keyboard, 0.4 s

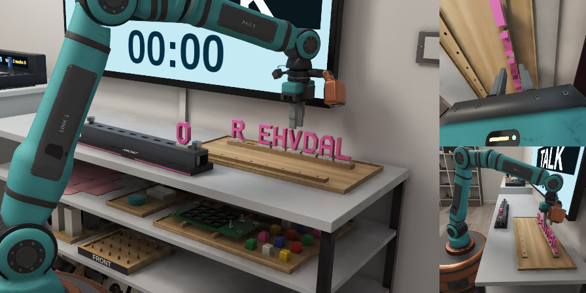R 226 309 1458, 0 100 0, 60 0 80, 27. Base. Camera 416, 1 25 97, 100 -3 0

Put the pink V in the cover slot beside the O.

> f43
